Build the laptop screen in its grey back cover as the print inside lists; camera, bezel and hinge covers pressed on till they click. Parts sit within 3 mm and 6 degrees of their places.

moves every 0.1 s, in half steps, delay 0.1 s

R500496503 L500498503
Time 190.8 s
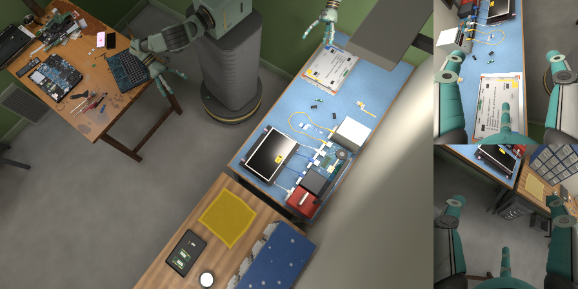C571 R417766418555563445434492425142t500418647i571541647m429541647e439692429 L606783487470564429405486528142t500582647i571459647m429459647e570708504

R500492503 L500494503
R500482503e506488497 L500484503e501488499
R500468503e506472497 L500468503e501472499
R500450503e506456497 L500450503e501454499
R500434503e508442500 L500434503e500442500
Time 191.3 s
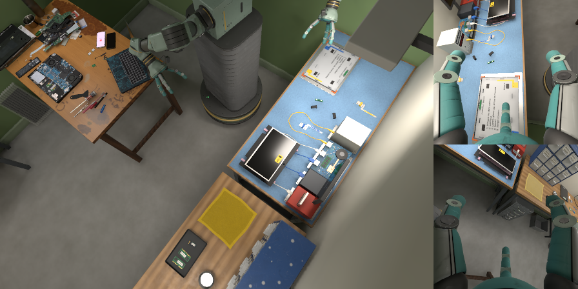C571 R417764418555563445434492425142t500418647i571541647m429541647e439690429 L606781487470564429405486528142t500582647i571459647m429459647e570707504

R501426504e510436502 L500428503e499436501
R501424504e510434502 L501426504e499434501
R501430504e507438499 L501430504e501436501
R500434503e506440497 L501434504e503438500
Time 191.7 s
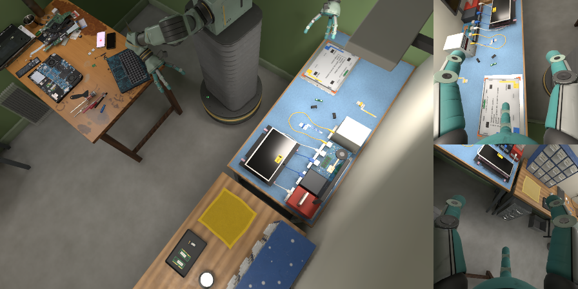C571 R417755418555563445434492425142t500418647i571541647m429541647e440681430 L606771487470564429405486528142t500582647i571459647m429459647e569697504

R500436503e504442496 L500438503e503440500
R498436504e504442496 L500436503e501440499
R498438504e504442496 L500438503e501442499
R498438504e504442496 L498438504e501444499
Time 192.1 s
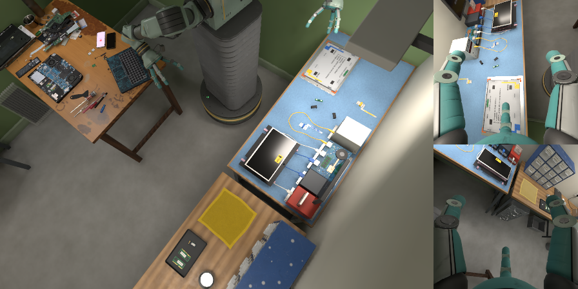C571 R417745418555563445434492425142t500418647i571541647m429541647e440671430 L606762487470564429405486528142t500582647i571459647m429459647e569688504

R501436504e506442497 L498438504e501444499
R501438504e506442497 L498440504e501444499
R501444504e505448493 L500446503e504448496
R500458503e499458490 L500460503e507460496
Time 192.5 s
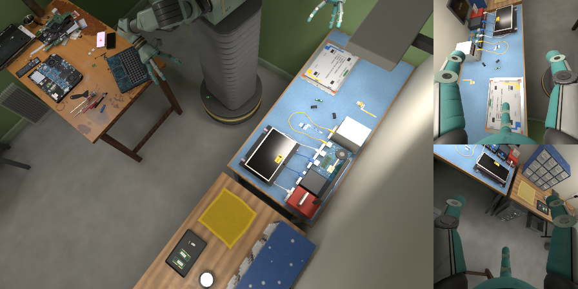C571 R417736418555563445434492425142t500418647i571541647m429541647e440662430 L606753487470564429405486528142t500582647i571459647m429459647e569679504

Re499476490 L500476503
R500488503
hold
hold
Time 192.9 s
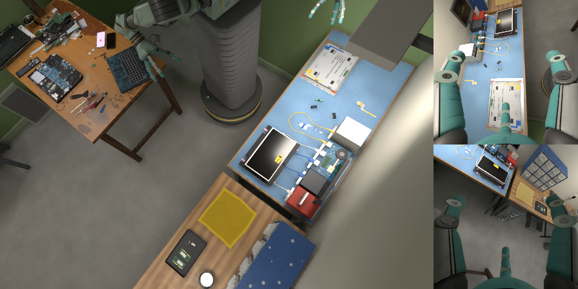C571 R417731418555563445434492425142t500418647i571541647m429541647e439657429 L606748487470564429405486528142t500582647i571459647m429459647e570673504

L501496504
hold
hold
B501499500
B504495500
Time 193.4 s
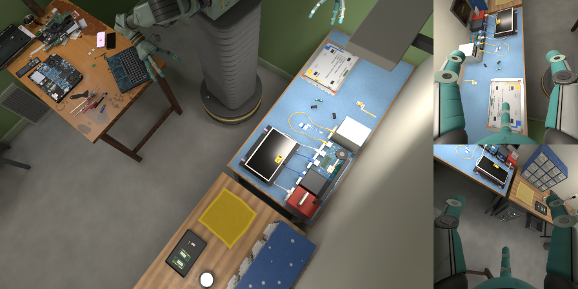C571 R417731418555563445434492425142t500418647i571541647m429541647e439657429 L606748487470564429405486528142t500582647i571459647m429459647e570673504

B511487499
B518477498
B525468497
B531461497
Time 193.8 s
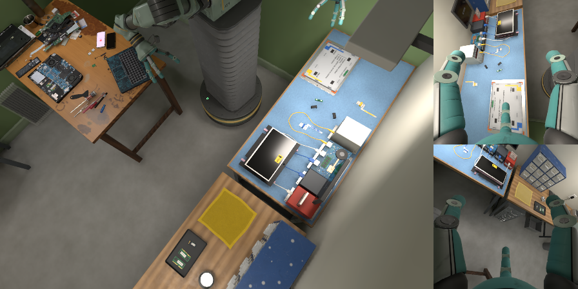C571 R416730414555562444434491425142t500418647i571541647m429541647e438657423 L606748483470564429405486528142t500582647i571459647m429459647e569673498

B537454497
B541449496
B543446496
B545444496
